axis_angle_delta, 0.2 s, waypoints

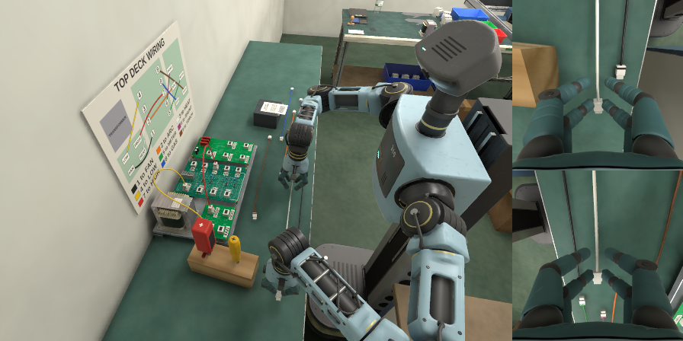R 369 -51 54, 3 2 -100, 100 -2 3, 18, tips 18 -17 131, 19 17 131, -19 12 131, -19 -12 131. L 370 318 52, 3 -2 -100, -100 3 -3, 18, tips 19 17 131, 19 -17 132, -19 -11 131, -19 13 130. Base. Camera 379 620 822, 12 -67 -73, -98 -18 0

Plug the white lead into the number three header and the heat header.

right position: 2.9 -7.5 3.8; rotation: 0.59 -0.48 -0.65 19.3; gripper: 1.8; thumb: 0.0 0.0 0.0; index: 0.0 0.0 0.0; middle: 0.0 -4.2 -3.3; ring: 0.0 4.2 -3.3
left position: 2.9 -8.3 3.8; rotation: -0.49 -0.48 0.73 22.0; gripper: 1.7; thumb: 0.0 -0.1 0.0; index: 0.0 0.0 0.0; middle: 0.0 4.1 -3.3; ring: 0.0 -4.1 -3.2
base: 0.0 0.0 0.0
